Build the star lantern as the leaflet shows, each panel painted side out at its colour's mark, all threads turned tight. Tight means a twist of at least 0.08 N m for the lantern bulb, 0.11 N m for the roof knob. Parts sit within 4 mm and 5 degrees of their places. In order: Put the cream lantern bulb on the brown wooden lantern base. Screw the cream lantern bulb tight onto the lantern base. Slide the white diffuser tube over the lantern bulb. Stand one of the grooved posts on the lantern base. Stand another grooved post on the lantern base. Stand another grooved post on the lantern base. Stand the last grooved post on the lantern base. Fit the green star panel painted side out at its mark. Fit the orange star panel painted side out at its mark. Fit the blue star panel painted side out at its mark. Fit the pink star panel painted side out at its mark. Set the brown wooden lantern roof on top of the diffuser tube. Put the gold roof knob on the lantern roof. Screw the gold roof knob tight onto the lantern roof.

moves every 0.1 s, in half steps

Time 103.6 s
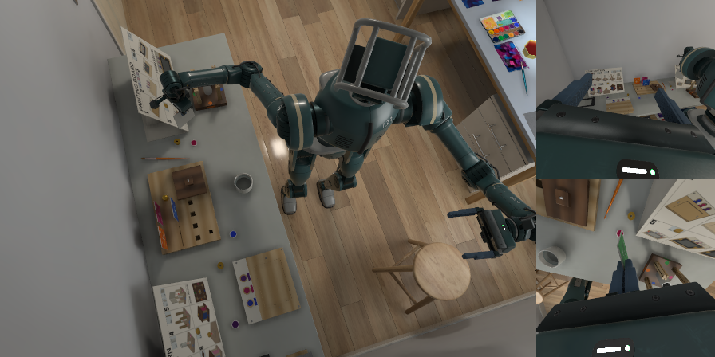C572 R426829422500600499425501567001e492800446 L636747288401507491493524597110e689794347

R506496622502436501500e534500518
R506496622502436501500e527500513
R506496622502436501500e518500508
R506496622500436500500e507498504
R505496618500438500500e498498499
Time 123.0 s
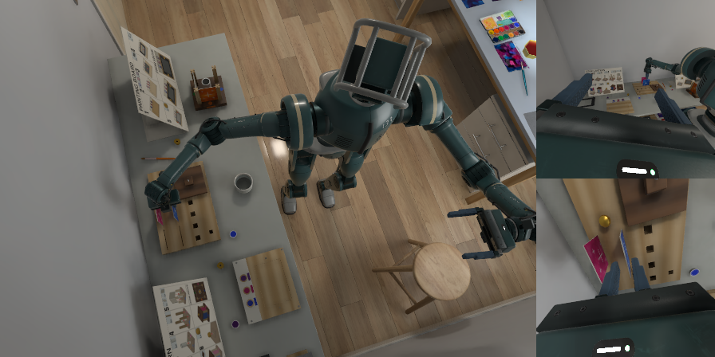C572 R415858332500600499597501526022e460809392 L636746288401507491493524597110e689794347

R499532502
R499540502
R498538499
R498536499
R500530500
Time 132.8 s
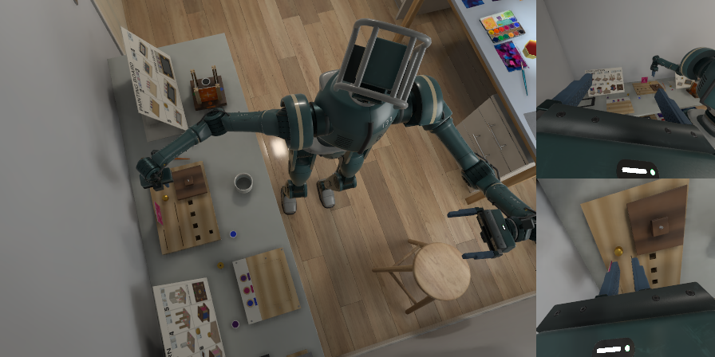C572 R406854348500600500597500526022e463810401 L636746288401507491493524597110e689794347

R462502382
R467504396497498501500
R474508420
R482518454
R492524480
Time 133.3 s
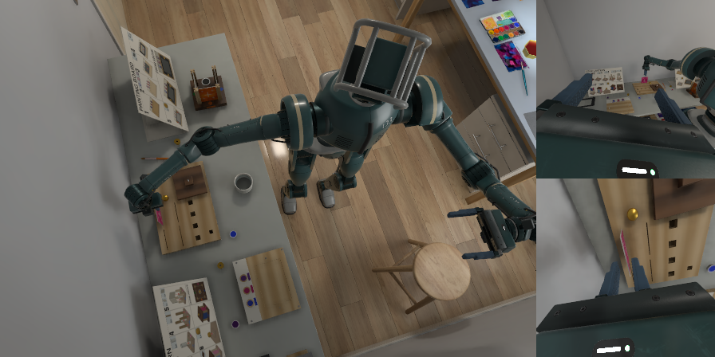C572 R399856328500600499597501526022e455801379 L636747288401507491493524597110e689794347

R499520496
hold
hold
hold
R499516502
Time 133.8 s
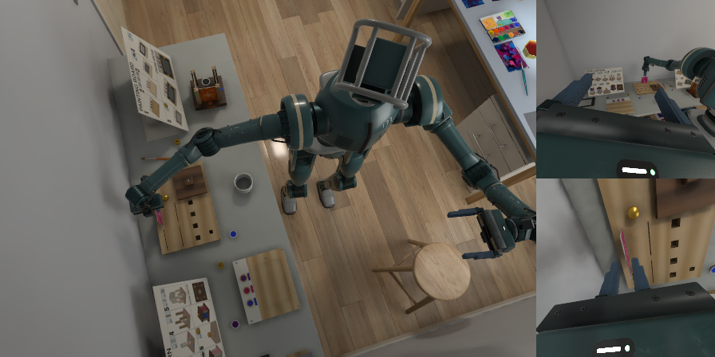C572 R399858327499600499596501526022e456801378 L636747288401507491493524597110e689794347

R499530504
R499538502
R500536500
R500534500
R500528500
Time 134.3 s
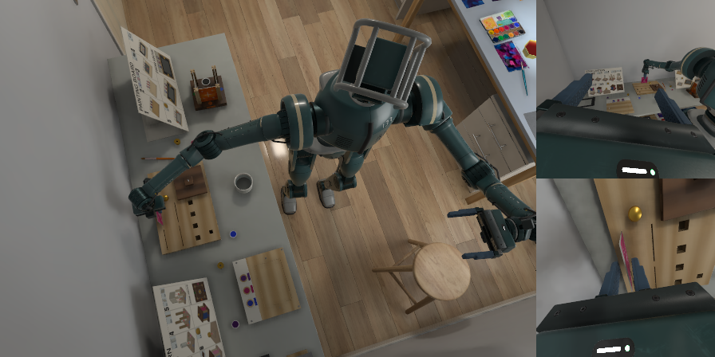C572 R399867328500600499596501526022e457804376 L636747288401507491493524597110e689794347

R500516500
R500506500
hold
R500500500499500502478
hold
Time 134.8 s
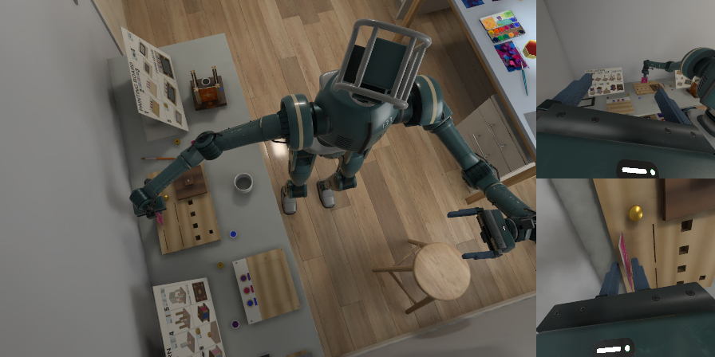C572 R399869328499600499596502526017e457804376 L636747288401507491493524597110e689794347

hold
hold
hold
hold
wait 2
R500476500
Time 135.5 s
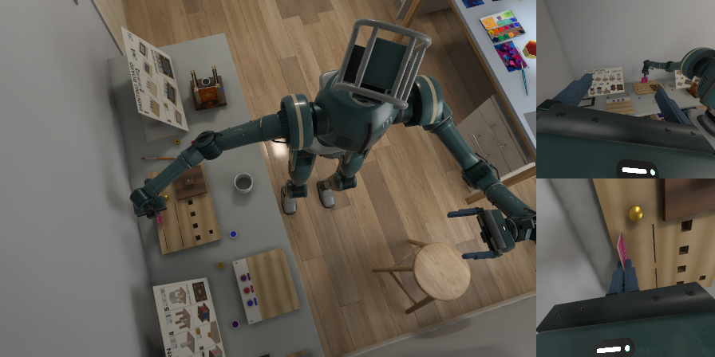C572 R399869328499600499596501526001e457804376 L636747288401507491493524597110e689794347

R499450502
R504438514500496500500
R508440532500492500500e500500544
R518452567501484498500e509516573
R525462595500474500500e518524597
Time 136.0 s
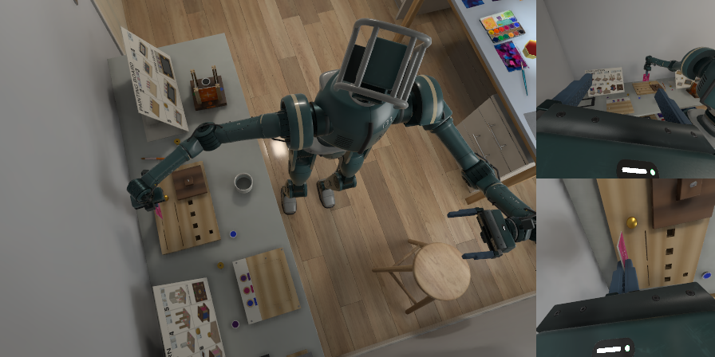C572 R401855334499600498595501532001e457804386 L636747288401507492493524597110e689794347

R533470615500470500500
R538472618500468500500
R545476618501468498500
R548478615503468499500
R548478615503468499500
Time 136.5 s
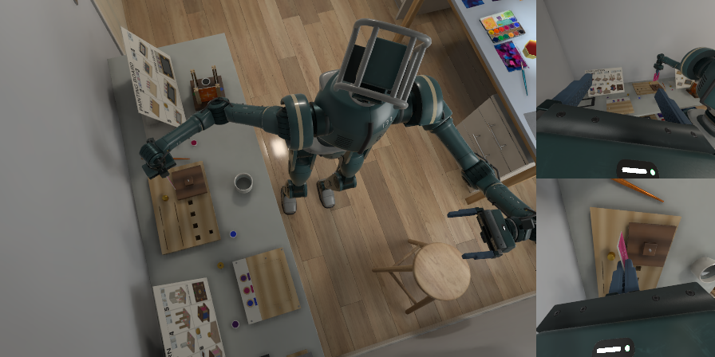C572 R411848364499600498582502557001e467808415 L636746288401507491493524597110e689794347

R548478615500468500500
R548478615501466498500
R546478615501466498500e567492577
R546478615501468498500
R544478616500468500500
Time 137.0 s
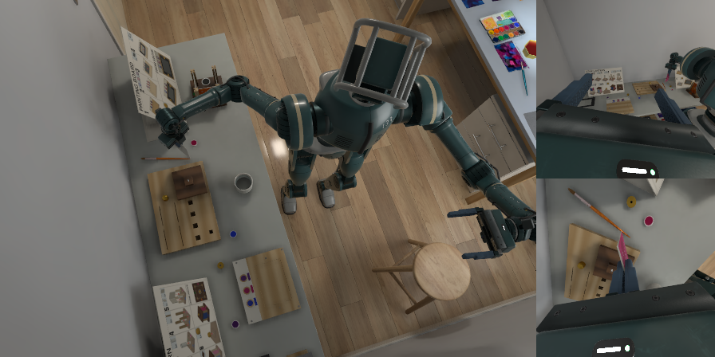C572 R423842394499600498562502579001e484806437 L636746288401507492493524597110e689794347

R537478618502468501500
R530480620503468499500
R523480620501468498500e557482538
R519480620501468498500e551494525
R516482621500468500500e542498518
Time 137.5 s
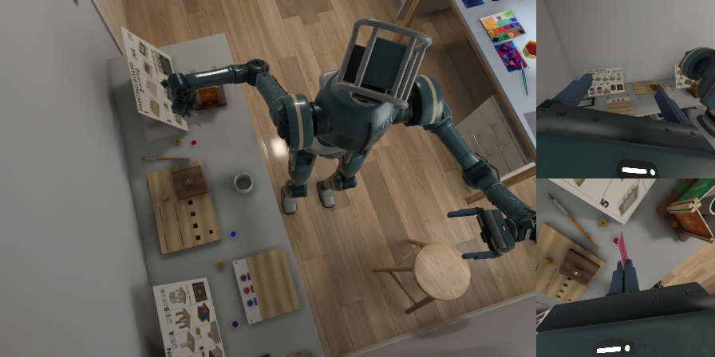C572 R431837425499600498536502593001e500801449 L636747288401507491493524597110e689794347

R514482623500468500500e535498514
R516482623500466500500e527500509
R514482621502466501500e517498506
R516482621503468499500e507496504
R514482621503468499500e496496501
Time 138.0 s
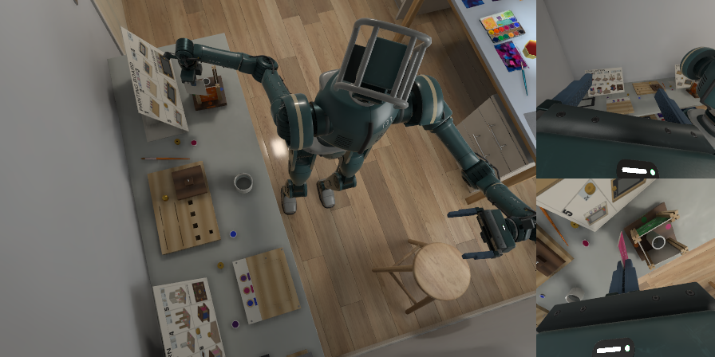C572 R435832457499600498508502600001e506800452 L636747288401507491493524597110e689794347

R515482619502468501500e484496497
R512482616502468501500e471494492
R511486601502472501500e463494490
R509492581502478501500e461494489
R506504552502486501500e473498491
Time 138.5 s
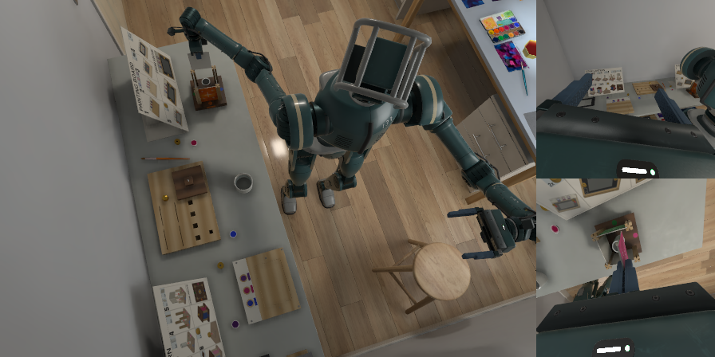C572 R438828485499600498483502598001e500798450 L636747288401507491493524597110e689794347

R502516526503492499500
R499524510
R497522503
R498514499
R500506500
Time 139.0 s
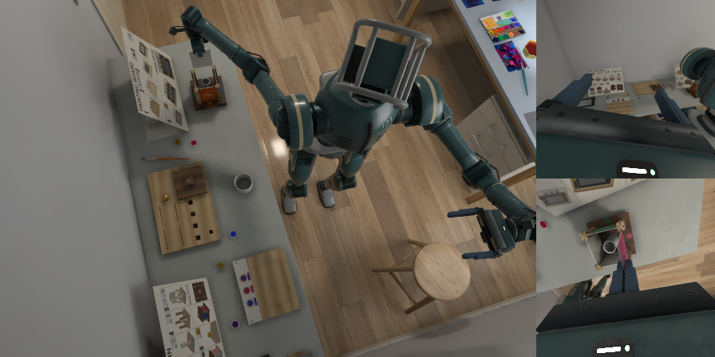C572 R438833489500600499479501598001e498799449 L636746288401507491493524597110e689794347

hold
R500500500
R498500499
R496506499e503494503
R496512499500498500500e505496504
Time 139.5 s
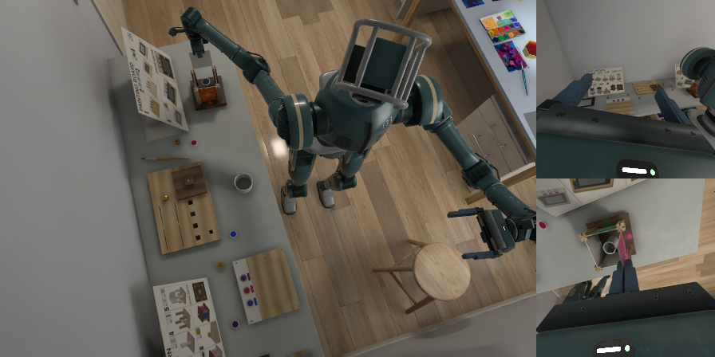C572 R438834489500600499479501598001e499799449 L636746288401507491493524597110e689794347

R496514499e505498504
R496514499e504500501
R498512499
R500514500
hold
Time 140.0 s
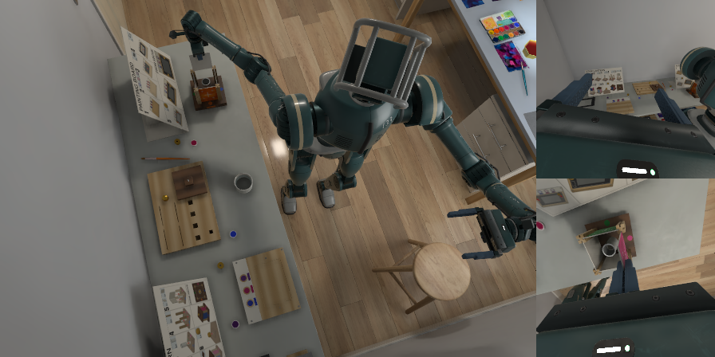C572 R438837488499600499479501598001e500799450 L636747288401507491493524597110e689794347

hold
hold
R500526500
R500556500
R501576498
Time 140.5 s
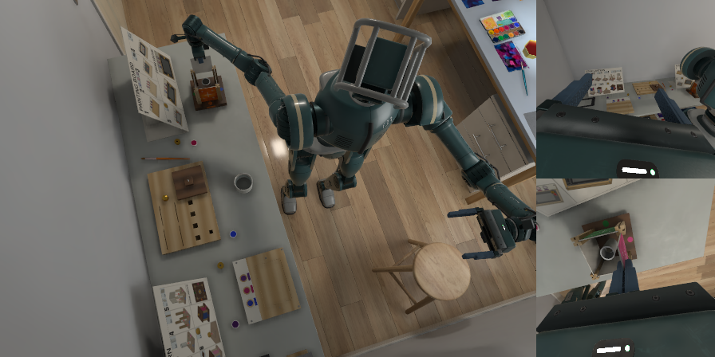C572 R438845488500600499478501598001e500801449 L636747288401507491493524597110e689794347

R498580499e497532484
R500578500e493530483
R498572499e493524483
R500556500
R500540500500500500521
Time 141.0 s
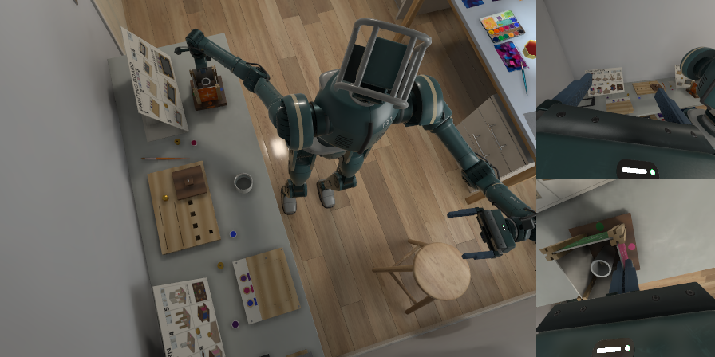C572 R437863488500600499479501598001e499807445 L636746288401507491493524597110e689794347

R500520500
hold
hold
hold
hold
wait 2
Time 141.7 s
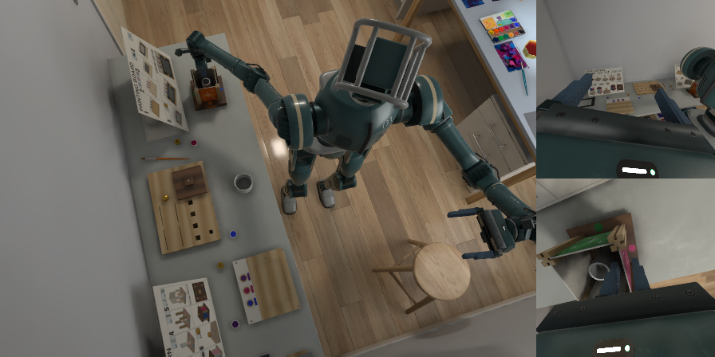C572 R437864488500600499478501598022e498808445 L636747288401507491493524597110e689794347

R500476500
R501452498500500500534
R499438489
R499442472499500502500e517504506
R495452439497500508500e532524500
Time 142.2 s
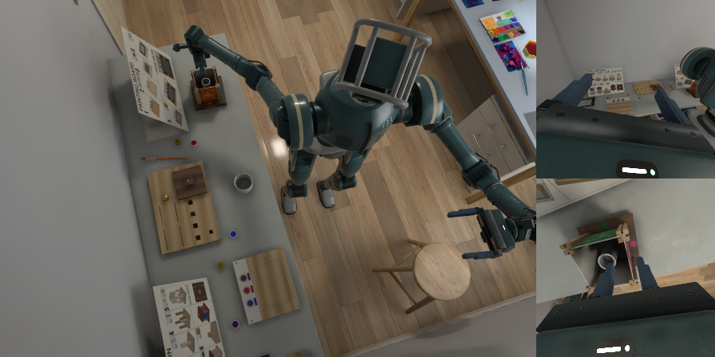C572 R437853486499600499478501598042e501807447 L636747288401507491493524597110e689794347

R493468407496500511500e544536496
R492490386496498511500e541548484
R492508379496498511500e537548479
R490520379496498511500e535544478
R490522379494500513500e528544472
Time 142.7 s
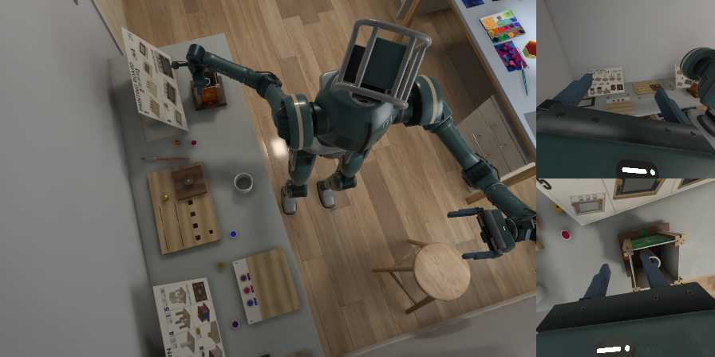C572 R435850458488599497477500597056e512818443 L636746288401507491493524597110e689794347

R490524379494500513500e520548465
R489522380496498513500e522536473
R490522379496498513500e518530477
R492522379496498513500e513534466
R491522381496498513500e507534466
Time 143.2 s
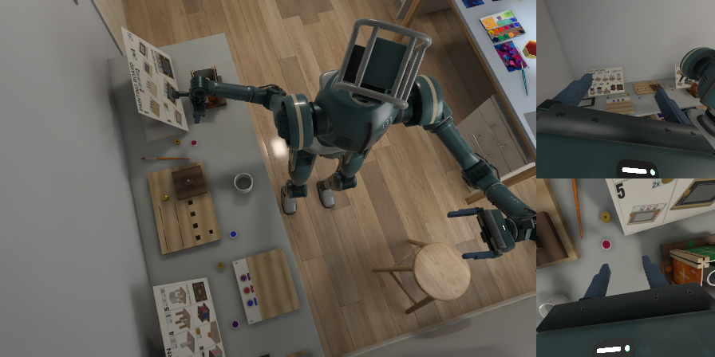C572 R433856426476597493477501597056e517828435 L636746288401507491493524597110e689794347

R489520380496498513500e504522476
R491520381496498513500
R492520379496498513500
R492520379496498513500
R489520380496500513500e489536444
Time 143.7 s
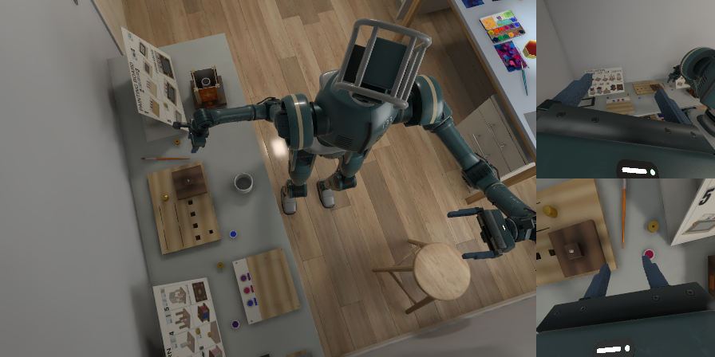C572 R430861395465593490475501597056e516835426 L636747288401507491493524597110e689794347

R491520383496500513500e487528449
R491518383496498513500e479514470
R493516396496498511500e472498490
R494518418497498509500e467490504
R496524450e475488511
